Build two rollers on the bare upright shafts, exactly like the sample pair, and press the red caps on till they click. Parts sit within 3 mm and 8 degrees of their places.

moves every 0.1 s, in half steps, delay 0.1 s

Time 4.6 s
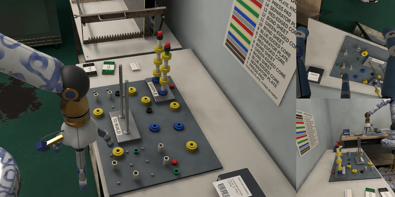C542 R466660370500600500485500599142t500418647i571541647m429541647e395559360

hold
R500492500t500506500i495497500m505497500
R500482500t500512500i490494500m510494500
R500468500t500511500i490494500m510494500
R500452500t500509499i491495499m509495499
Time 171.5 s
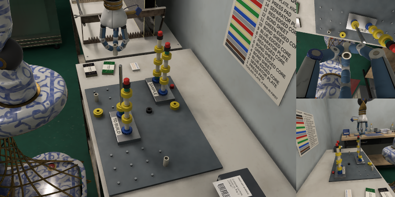C542 R480641475500600501495501400012t500488646i514508646m487507646e403557459

R524506453498504501500
R514524472
R506528489
R500518496
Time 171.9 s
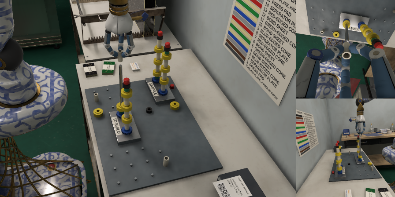C542 R483644468500600500494500400012t500488646i514508646m488507646e407558458

hold
R500500500
hold
R500502500
R500504500
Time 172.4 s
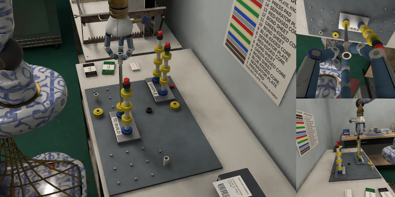C542 R483645468500600500494500400012t500488646i514508646m488507646e407558458

R500508500
R500510500
R500510500
R500510500
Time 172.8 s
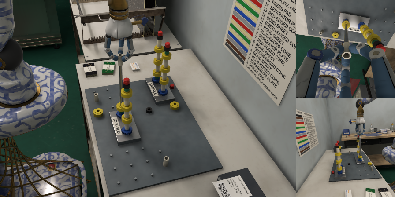C542 R483647468500600500494500400012t500488646i514508646m488507646e407558458

R500510500
R500510500
R500510500
R500510500
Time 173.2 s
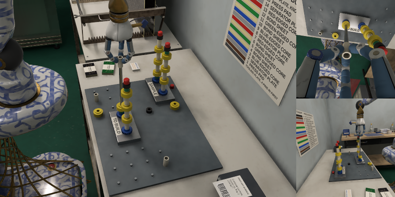C542 R483649468500600500494500400012t500488646i514508646m488507646e408558458

R500510500
hold
hold
hold
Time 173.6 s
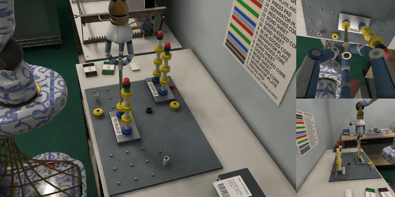C542 R483651468500600500494500400012t500488646i514508646m488507646e409558458

Rt500496499i492496496m507495496
hold
Rt500496499
Rt500496499m508498497
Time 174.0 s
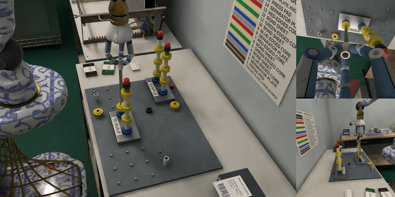C542 R483651468500600500494500400014t500483645i513507645m487506645e409558458

Rt500496499i492498497
Rt500494501
hold
hold
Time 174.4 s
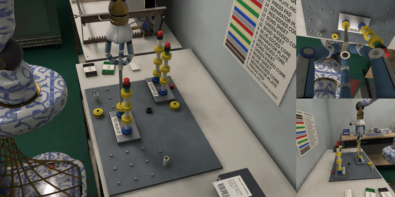C542 R483651468500600500494500400019t500477646i513507646m487506646e409558458

hold
R500516504485500500500
R501534506468500501500
R499554509462500503500
R499568509460500504500
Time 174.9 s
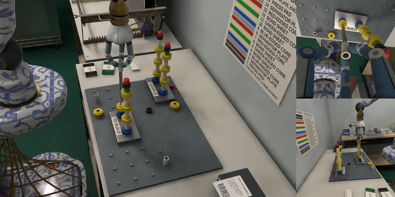C542 R483656468499599485493485401019t500476646i513507646m487506646e414560460

R499574509460500502500e571526524
R499574509461500501500e574532531
R501576506466500501500
R501578506472498501500
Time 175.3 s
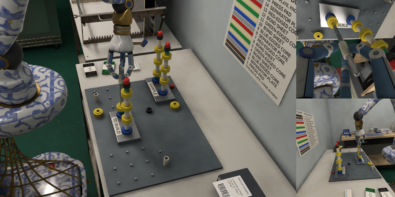C542 R483671468497591458494458410020t500476646i514508646m488507646e430567467

R500580504485498500500
R499582503
R499574503499500498500
R499560503
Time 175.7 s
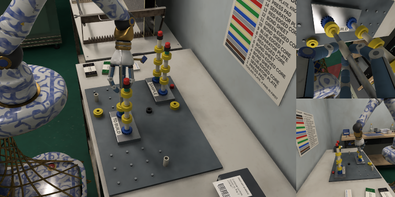C542 R483688468496586449494449414020t500476646i514508646m488507646e441575473

R499540503
R499524503
hold
hold
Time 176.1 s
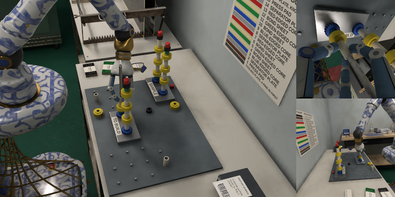C542 R483696468497586449494449414020t500476646i514508646m488507646e444577475

hold
R500502504i494497497m506498497
Ri498499499m502499499
R501502502i501500500m499500500
R501500502t500498500m499500500
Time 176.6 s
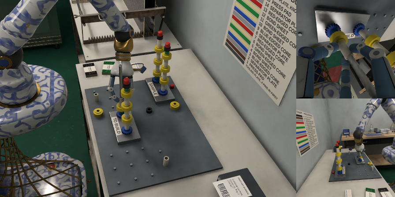C542 R483697469497586449494449414021t500476646i515509647m487508646e444578475

R500496504t500497500i501500500m498500500
R501488508t500497500i502501500m498501500
R501478513t500494500i506503499m494503499
R502468519503502501500t500489500i514508499m486508500e489488489
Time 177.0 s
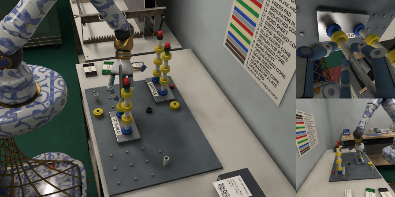C542 R483694470497586449494449414029t500472646i518510647m484509646e443577475

R506454525507504501500t500485501i516510500m482510501
R515442526513508499500i513508500m485509500
R531434528519512498500t500495500i507504500m492505500
R550434525523516497500t500501500
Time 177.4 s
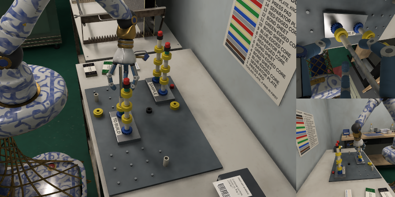C542 R487682477495590457489457410063t500458647i534520646m467519646e438572471

R568452512526518495500
R581472500528518495500
R587496491528518495500
R589516488527520493500
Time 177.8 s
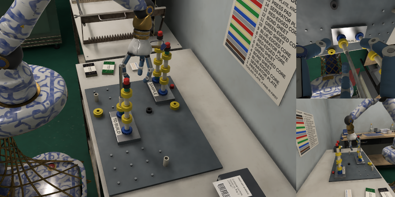C542 R504675478494597477475476406063t500460647i535520646m466519647e443575465

R587534489528522490500e552542463
R586546494526522489500e553548467
R584554503521524489500e557558480
R581562518516524491500
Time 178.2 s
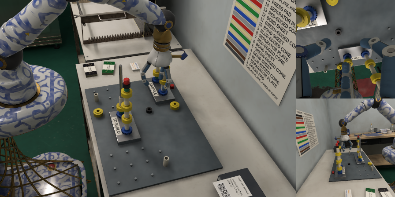C542 R523684478498600497458496409063t500460647i535520646m466519647e455585459

R573570530508522494500
R564578538503520497500
R549584538498516496500
R534584533498514496500
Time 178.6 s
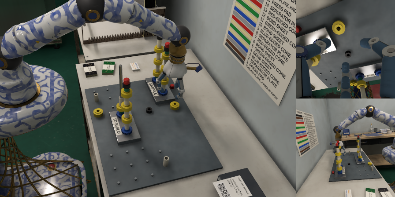C542 R537700485499600500445500417063t500460647i535520646m466519647e466604464

R518574521499510498500
R507558510
R502532504499502498500
hold
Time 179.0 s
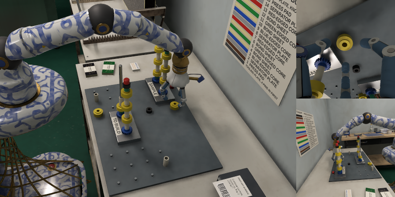C542 R539712488500600500441500419063t500460647i535520646m466519647e470613467

hold
hold
R501510502t500505500i496498500m504498500
R502520504
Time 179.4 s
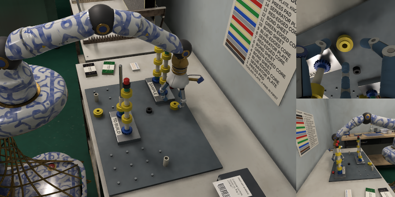C542 R539713488500600500441500420061t500461647i534520646m467519647e470614467

R502528504t500505500i496498500m504498500
R501532502t500505500i496498500m504498500
R500526500t500505500i496498500m504498500
R498518501t500505500i496498500m504497500
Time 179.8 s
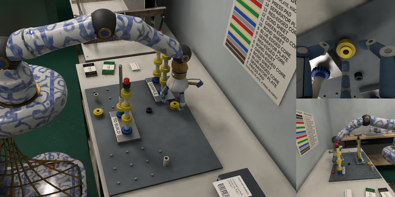C542 R540719488500600500441500420049t500468647i529517646m472516647e471618468

Rt500505500i496498500m504497500
R500502500t500505500i496498500m504498500
Rt500505500i496498500m504498500
Rt500505500i496498500m504498500
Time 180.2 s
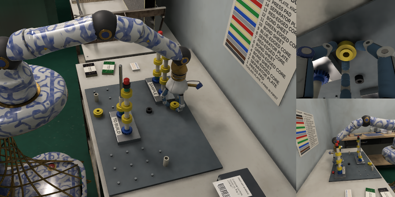C542 R540721489500600500441500420038t500474647i524514646m477514647e472618468

Rt500505500i496497500m504498500
Rt500501500i500499500m501500500
Rt500504498i495496498m506497498
Rt500508496i489493495m511493495
Rt500511495i486492493m514491493
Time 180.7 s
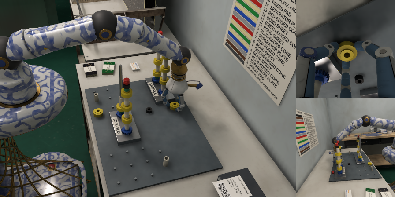C542 R540720489500600500441500420034t500477647i523514647m479513647e472618468

Ri486492494m513492494
R500494500
R499472498
R496444495502498499500m513493494e491460484
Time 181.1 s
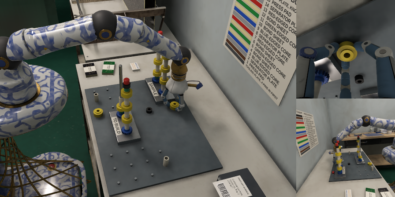C542 R540720489500600500441500420032t500478646i522513646m479512646e471617468

R488420488500492500500e481440476
R480406478500488500500e472426475
R468404475501486502500
R460406473501486502500
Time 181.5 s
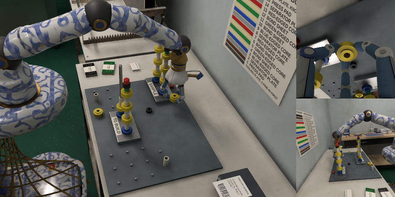C542 R536702485501600500446501416032t500478646i522513646m479512646e465601463

R454408474501484502500
R449408476499480503500
R445410478499480503500
R442412481501480502500
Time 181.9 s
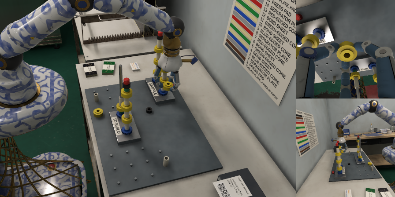C542 R526682480501600500458501409032t500478646i522513646m479512646e453584458

R440414482501480502500e435436475
R438416481499478503500
R436418482499478503500
R432420483501480502500
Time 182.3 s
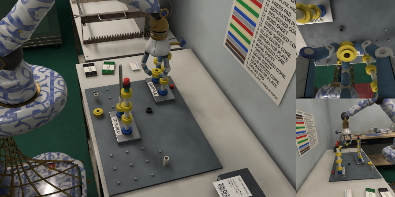C542 R513664476501600500473500404032t500478646i522513646m479512646e437570454

R429422482501482502500
R427426481499482503500
R422440479499484503500m513494494
R422456479501486502500
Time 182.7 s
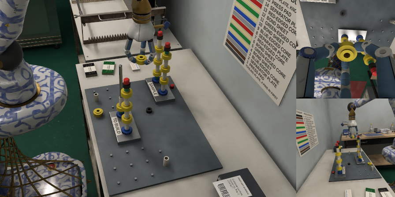C542 R497648472501600500486500401032t500478646i522513646m479512646e418561455

R431484481501490502500
R448510485499494503500
R470526491499496503500
R488530497501498502500
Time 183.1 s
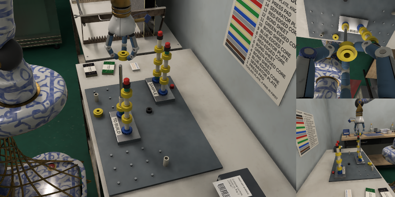C542 R484646468501600500493500400032t500478646i522513646m479512646e407558456

R496518500
hold
hold
hold
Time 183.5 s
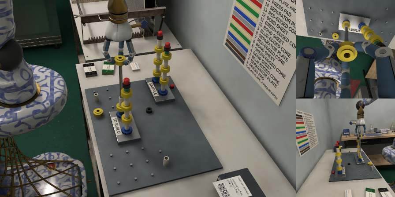C542 R483649468500600500493500400032t500478646i522513646m479512646e408558456

R500502500
R502504499
R502508499
R502510499
R500510500
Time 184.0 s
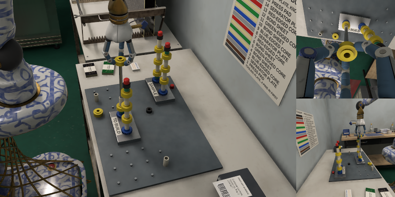C542 R483651468500600500493500400032t500478646i522513646m479512646e409558456

R500510500
R500510500
R500510500
R500510500
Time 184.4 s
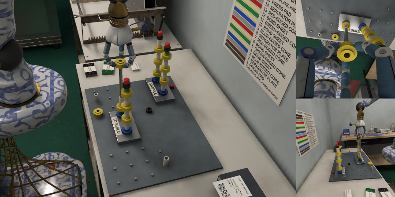C542 R483653468500600500493500400032t500478646i522513646m479512646e410558456

R500510500
R500508500
R500504500
R500502500
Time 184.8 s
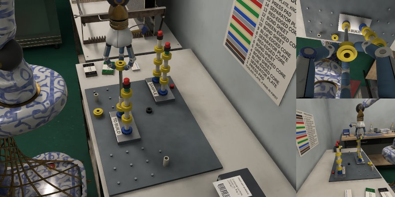C542 R483655468500600500493500400032t500478646i522513646m479512646e410558456

hold
hold
Rt500495499m513494494
Rt500496499i492495497m508497497
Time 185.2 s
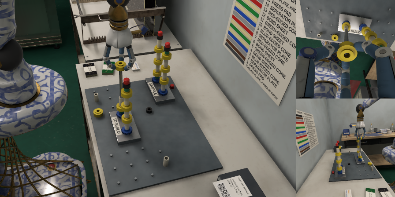C542 R483655468500600500493500400033t500476646i522513646m479512646e410559456

Rt500496499
Rt500496498i491498497
Rt500494500
Rt500492501
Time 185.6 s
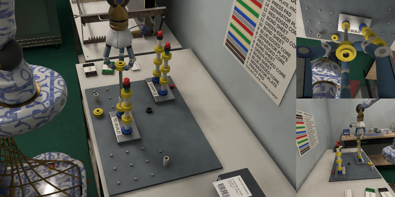C542 R483655468500600500493500400037t500470644i523512646m479511646e410559456

hold
hold
hold
R500514504484500503500
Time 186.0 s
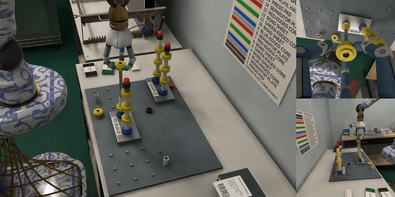C542 R483655468500600500493500400041t500464646i522512646m479511646e410559456

R501530506467500503500
R501546508460500502500
R499558507461500501500
R501566506461498501500
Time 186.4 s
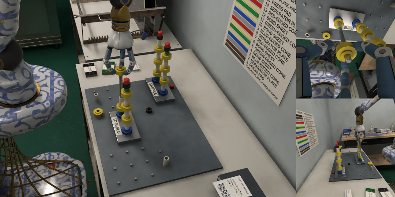C542 R483664468498597474493474404041t500464646i522512646m479511646e420561458

R501566506460498502500e576536526
R499566507464500502500
R501564506472500501500
R500562504485500500500
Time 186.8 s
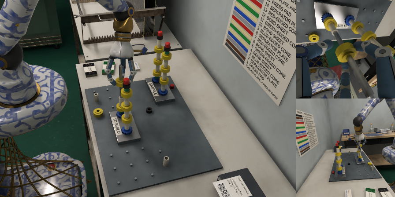C542 R483678468496587451494451413041t500464646i522513646m479512646e436570465

R499558503
R499548503
R499538503
R499526503
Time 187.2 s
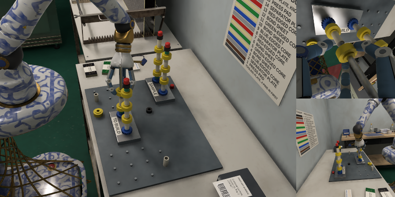C542 R483689468496586449494449414041t500464646i522513646m479512646e442575467

R499514503
R499506503
hold
hold
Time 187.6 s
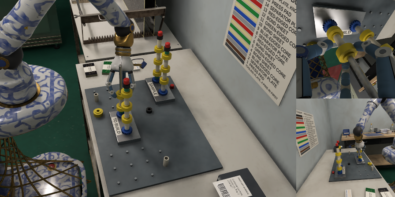C542 R483691468497586449494449414041t500464646i523513646m479512646e443575468

R501502502i493497498m506498498
Ri498499499m502499499
Ri501500500m499500500
R499500503t500498500i501501500m499501500
R500496504t500497500i501501500m499501500
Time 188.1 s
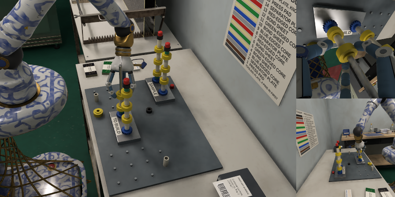C542 R483691469497586449494449414044t500464646i524514646m478513646e443576468

R501490506t500497500i502501500m498501500
R500482511t500499500
R499474518t500502500
R489468535506500499500t500503500
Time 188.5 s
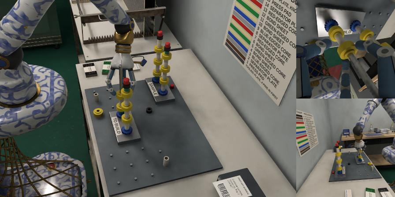C542 R483687471497586449494449414048t500462646i526515647m476514646e442574469

R476470551515500500500t500503500i505503500m495503500
R458482559523500499500t500502501m493504500
R443498561528502499500t500500501e461474486
R433516557532502499500e464476483
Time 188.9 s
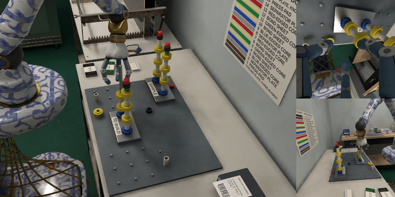C542 R475684484498593463494463407054t500465646i530518647m470517646e434569467

R430530549534502499500e468480485
R430544541534502499500
R433558531534502499500
R446572521532502497500
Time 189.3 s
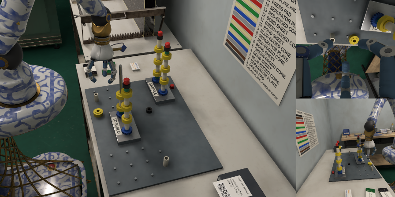C542 R460693494499599486492486401055t500464647i531518647m469518646e429566465

R460576513526502500500
R477566508518500501500e536524524
R490550502e526520530
R497528499504500498500e513512521
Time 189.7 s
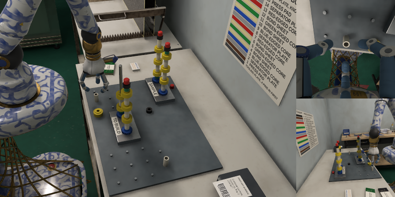C542 R454707496500600499492499400055t500464647i531518647m469518646e435570470

hold
hold
hold
R499506498t500503500i498499500m502499500
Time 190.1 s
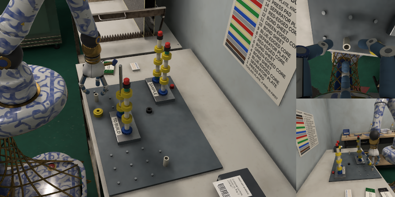C542 R454708496500600500492500400055t500464647i531518647m469518646e436571471

R498512494t500505500i496498500m504498500
R498520496t500505500
R499524498t500505500i496497500m504498500e510514528
R500524500t500505500i496497500m504498500e509514531
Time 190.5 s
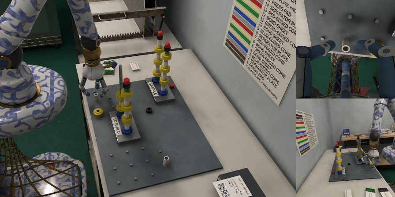C542 R454713495500600500492500400046t500470647i527516647m473516646e438573474

R500522500t500505500i496497500m504498500e509514527
R502516499t500505500i496498500m504498500e509512520
R502510499t500505500i495498500m504498500
R500506500t500505500i496498500m504498500
